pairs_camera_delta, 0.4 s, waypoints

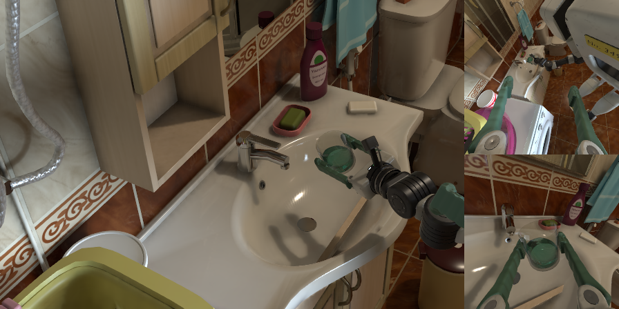R 233 -3 1493, -48 -33 81, 73 -66 17, 68. L 275 78 662, 14 -9 99, 88 47 -8, 124. Camera 1045, -8 -77 -64

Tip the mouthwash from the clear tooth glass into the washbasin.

R: position x=+29 y=+16 z=+48 rotation rx=+4.6 ry=+9.1 rz=-19.1 grip=-15 | L: position x=+0 y=+0 z=+0
